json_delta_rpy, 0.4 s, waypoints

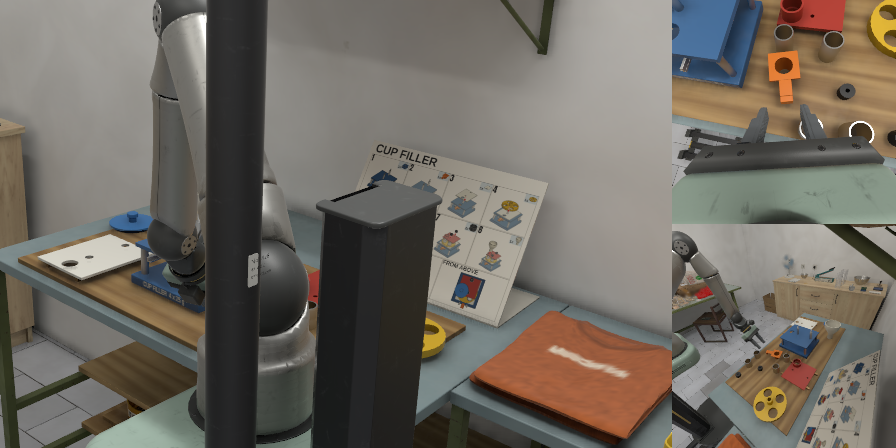R 412 -292 895, 17 -61 -78, -97 -26 0, 46. Base. Camera -619 697 1590, 58 -73 -35, -77 -63 5

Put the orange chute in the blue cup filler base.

{"arm": {"position": {"x": -1.7, "y": -14.2, "z": -12.8}, "rotation": {"roll": 0.2, "pitch": 0.1, "yaw": 0.1}}}
